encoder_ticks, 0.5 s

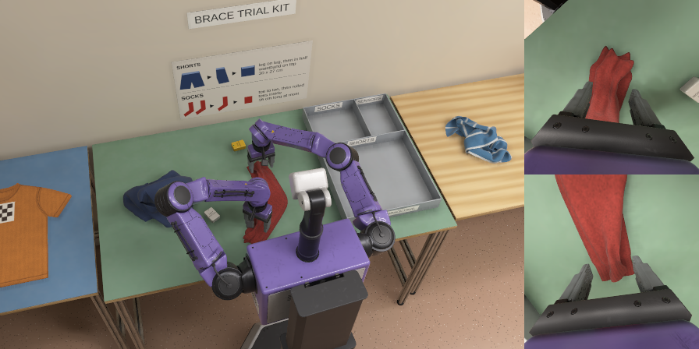R joints 109 3 54 57 101 88 -165, 607 -33 53, 0 0 -100, -3 100 0, 72. L joints 133 23 53 126 -45 -67 55, 354 60 54, 0 0 -100, 70 71 0, 66. Torso joints 644. Base. Camera -659 380 1770, 57 -19 -80, -30 -95 1
3289,2078,2660,2694,3192,3048,170,72,3561,2315,2652,3478,1539,1286,2672,66,644,0,0,2048

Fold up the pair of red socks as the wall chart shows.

3349,2123,2656,2762,3204,3062,205,76,3600,2313,2643,3483,1576,1292,2736,66,645,0,0,2048
